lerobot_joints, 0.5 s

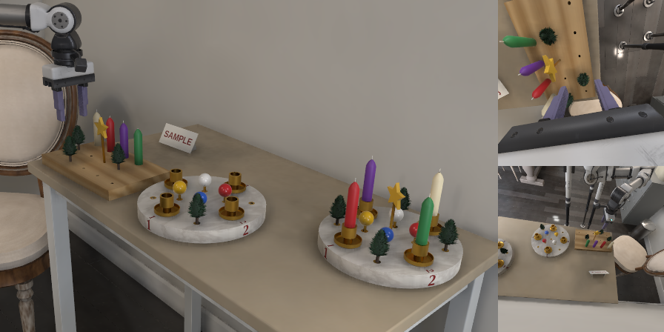R joints -79 103 81 130 74 88 43, 589 71 156, 1 -1 -100, -100 8 -1, 50. Torso joints 611. Base. Camera -251 -1058 575, 76 54 -37, 59 -80 5
{"j1.pos": -79.2, "j2.pos": 103.1, "j3.pos": 80.6, "j4.pos": 130.4, "j5.pos": 73.8, "j6.pos": 87.7, "j7.pos": 42.7, "grip.pos": 46, "t1.pos": 611.1, "forward.pos": 0.0, "left.pos": 0.0, "turn_left.pos": 0.0}

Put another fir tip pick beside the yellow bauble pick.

{"j1.pos": -80.9, "j2.pos": 101.1, "j3.pos": 85.9, "j4.pos": 130.6, "j5.pos": 78.9, "j6.pos": 85.1, "j7.pos": 40.3, "grip.pos": 46, "t1.pos": 611.1, "forward.pos": 0.0, "left.pos": 0.0, "turn_left.pos": 0.0}
